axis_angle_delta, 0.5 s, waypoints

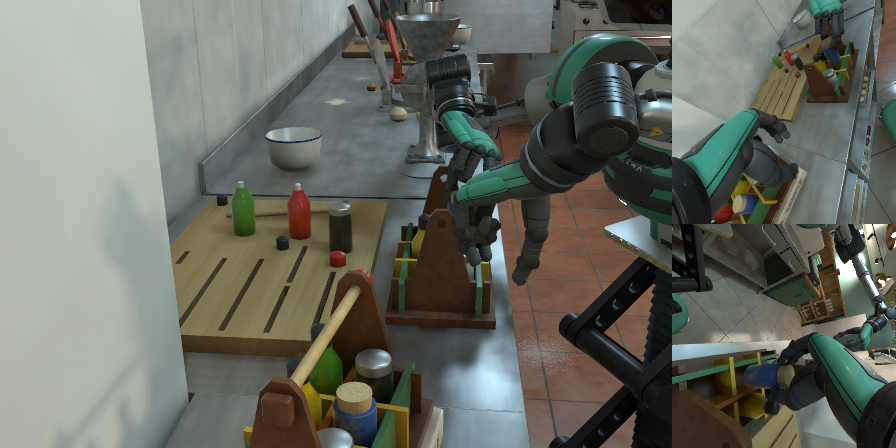R 391 -64 150, 39 18 -90, -31 95 6, 35, tips 15 21 124, 23 71 125, 6 71 126, -10 43 55, -22 42 51. L 520 279 213, 2 -7 -100, -32 94 -8, 40, tips 15 -19 124, 24 -75 126, 7 -75 125, -10 -41 66, -21 -39 59. Base. Camera 896 930 549, -27 -89 -36, -95 30 -3

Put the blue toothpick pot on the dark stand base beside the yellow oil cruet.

right position: 0.0 0.2 -1.7; rotation: -0.36 -0.73 0.58 0.9; gripper: 2.0; thumb: 0.2 2.0 -0.5; index: -0.1 -1.0 -0.2; middle: 0.0 -0.9 -0.3; ring: 0.0 0.0 0.0; little: 0.1 0.0 0.0
left gripper: 4.0; thumb: 0.0 0.0 0.0; index: 0.0 0.0 0.0; middle: 0.0 0.0 0.0; little: 0.0 0.0 0.0
base: 0.0 0.0 0.0
